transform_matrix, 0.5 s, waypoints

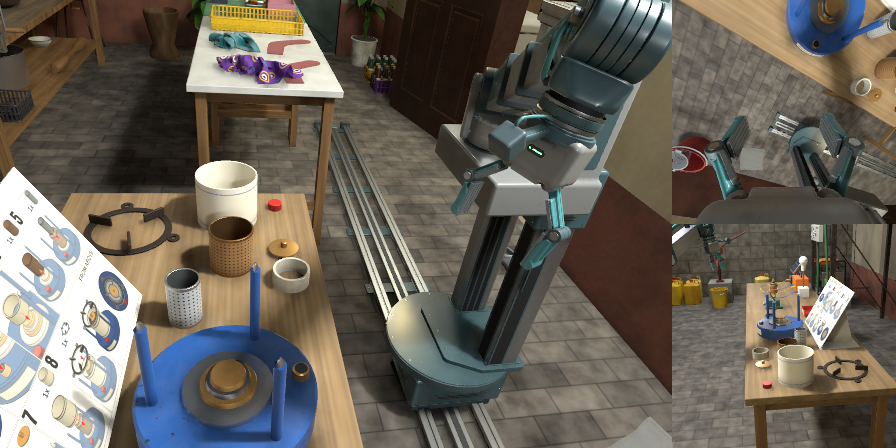R 437 678 344, 24 -2 -97, 49 -86 14, 88. Camera 723 1082 637, -21 -81 -55, -98 18 10
matrix: 0.840 0.488 0.236 0.437 0.507 -0.862 -0.020 0.678 0.193 0.136 -0.972 0.344; gripper: 0.088

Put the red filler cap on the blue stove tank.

matrix: 0.959 0.215 0.182 0.474 0.227 -0.973 -0.044 0.549 0.167 0.083 -0.982 0.324; gripper: 0.075
